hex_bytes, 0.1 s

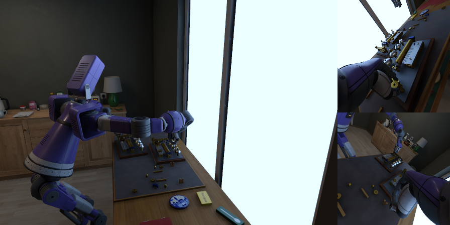R 29 544 1221, 0 100 0, -57 0 82, 0, tips 18 39 105, 20 51 107, 6 43 68, -10 41 61. L -422 651 1664, 1 100 1, -97 1 23, 18, tips 17 -30 124, 23 -63 125, 6 -63 125, -10 -41 57. Base. Camera 748, 0 27 96, 100 0 0

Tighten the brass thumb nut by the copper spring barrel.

800800800800800800FFF8008008008008008008008008008008008008057FF8008088039F0F797EE8057FE8008008008008008008007F47F2800800800
